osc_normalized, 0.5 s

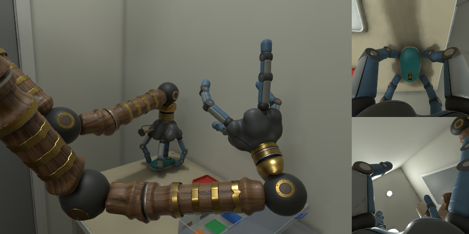R 672 -277 1224, 23 78 58, -96 28 0, 132, tips 0 -76 179, 146 0 158, 0 76 179, -146 0 158. L 740 104 829, 0 1 -100, -73 69 0, 95, tips 0 57 179, 57 0 179, 0 -57 179, -57 0 179. Camera 130 -756 1366, 58 75 -31, 81 -59 7

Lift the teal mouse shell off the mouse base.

[0.000, 0.000, 0.000, 0.000, 0.000, 0.000, -0.35, 0.000, 0.000, 0.000, 0.000, 0.000, 0.000, 0.000, 0.000, 0.000, 0.000, 0.000, 0.000, -0.001, -0.001, -0.057, 0.000, 0.000, 0.000, 0.04, 0.000, -0.009, 0.000, -0.010, 0.001, -0.002, 0.000, 0.012, -0.001, 0.012, 0.000, -0.001]
